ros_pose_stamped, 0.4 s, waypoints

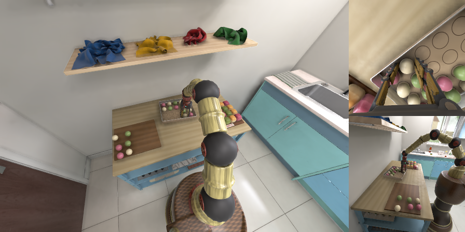R 702 -139 888, 0 0 -100, 66 75 0, 51. Base. Camera 54 167 1742, 61 -19 -77, -29 -96 0
pose: {position: {x: 0.7019, y: -0.1394, z: 0.8879}, orientation: {x: -0.351, y: -0.936, z: 0.000, w: 0.002}}
gripper: {position: 0.0506}
base: {forward: 0.0000, left: 0.0000, turn_left: 0.000}

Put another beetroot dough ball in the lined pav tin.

pose: {position: {x: 0.6997, y: -0.1308, z: 0.9275}, orientation: {x: -0.351, y: -0.936, z: 0.000, w: 0.004}}
base: {forward: 0.0001, left: 0.0002, turn_left: 0.000}
